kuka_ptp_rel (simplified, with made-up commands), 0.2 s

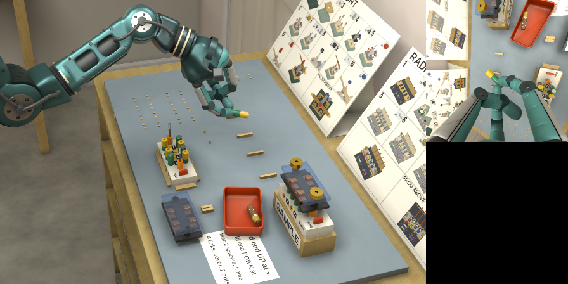R joints 13 21 93 -40 -58 -138, 596 -220 1020, 34 -33 -88, -54 69 -47, 19, tips 0 29 105, 10 6 153, -10 6 153. Torso joints 785. Base. Camera -174 -954 1737, 56 57 -61, 72 -69 2

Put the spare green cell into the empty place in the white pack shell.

PTP_REL {A1 1.10, A2 2.12, A3 -0.08, A4 3.77, A5 -6.61, A6 1.85}
GRIP(3.7)
